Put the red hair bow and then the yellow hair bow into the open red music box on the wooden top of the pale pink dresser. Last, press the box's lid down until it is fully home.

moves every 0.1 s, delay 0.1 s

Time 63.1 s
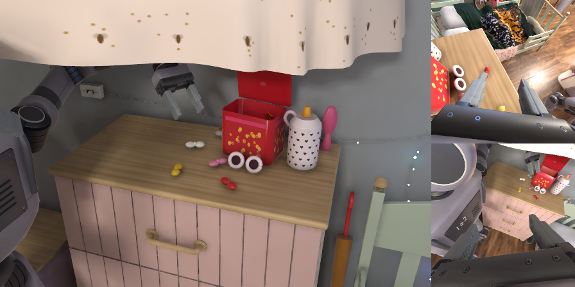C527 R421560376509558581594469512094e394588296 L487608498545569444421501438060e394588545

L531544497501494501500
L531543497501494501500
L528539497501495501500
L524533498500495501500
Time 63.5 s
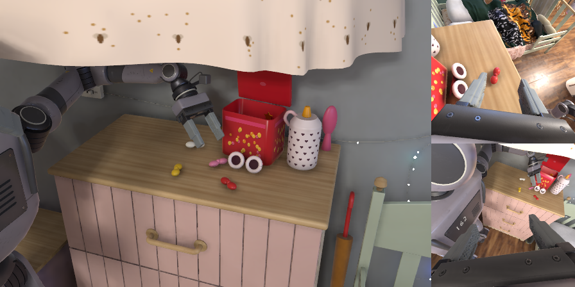C527 R421560376509558581594469512094e394588296 L500627496548571448426500432060e404592544

L515522499500496500500
L506509500
hold
hold
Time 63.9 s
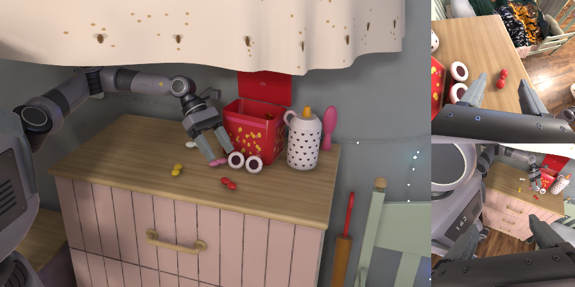C527 R421560376509558581594469512094e394588296 L504633496549571450429500430060e408594544

L500502499
L503512496
L507524492
L509533491
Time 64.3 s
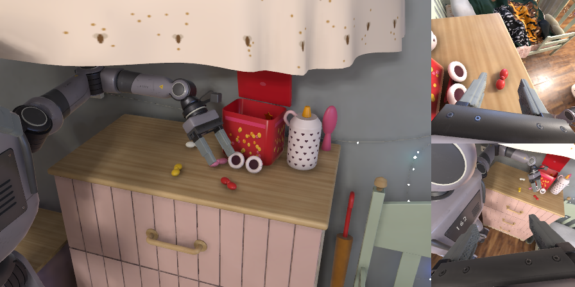C527 R421560376509558581594469512094e394588296 L506638494549571450429500430060e410596543

L508534491
L506527494
L503518497
L501508499
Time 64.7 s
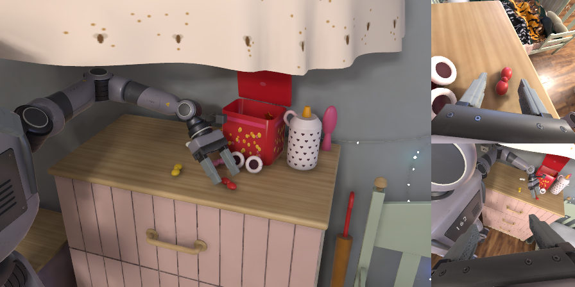C527 R421560376509558581594469512094e394588296 L508650491549571450428500430060e414599542

L500502500
hold
L500500500500500500460
L500500500500500500460
L500500500500500500460
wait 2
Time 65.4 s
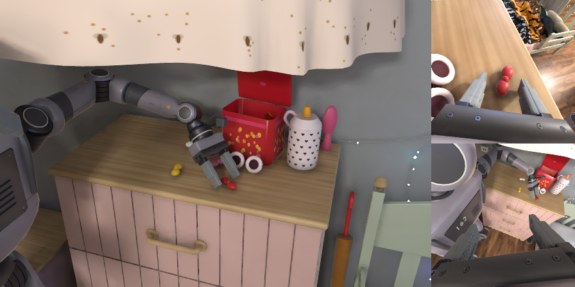C527 R421560376509558581594469512094e394588296 L509651491549571450428500430058e414599542

L500500500500500500460
L500500500500500500490
L500500500500500500490
L500500500500500500490
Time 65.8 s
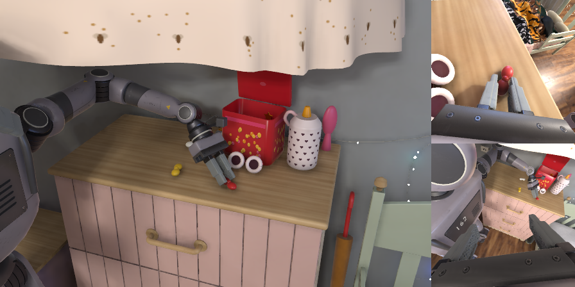C527 R421560376509558581594469512094e394588296 L509651491549571450428500430022e414599542

hold
hold
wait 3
L500487500
L500473501500499500500
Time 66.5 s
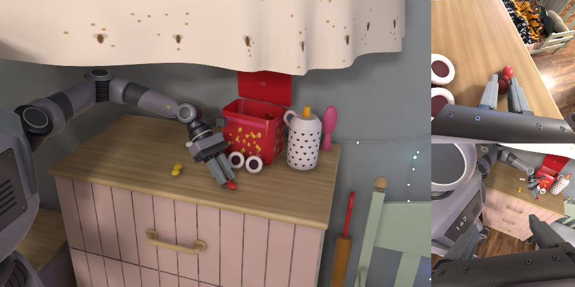C527 R421560376509558581594469512094e394588296 L509649491549571450429500430022e414599542

L501467504500495501500
L503469508500490502500
L504472511500486502500
L504474512500484502500
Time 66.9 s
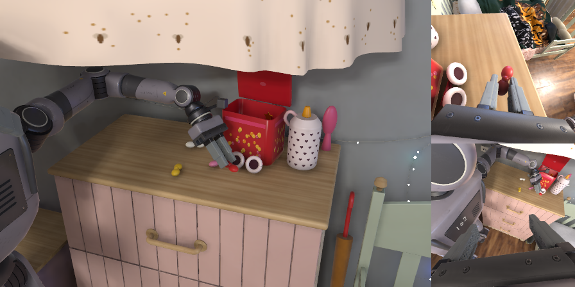C527 R421560376509558581594469512094e394588296 L510635495554572457439499421022e412597543

L505475513500483502500
L505476514500482502500
L505476514500482502500
L505476514501482502500
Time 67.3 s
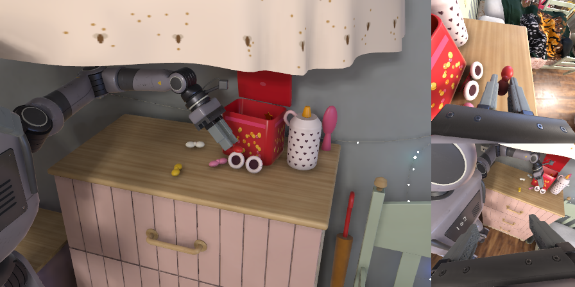C527 R421560376509558581594469512094e394588296 L512624501562574473462497407022e412596543

L505476515501482502500
L504477515500482502500
L504478516500482502500
L505480518500482502500
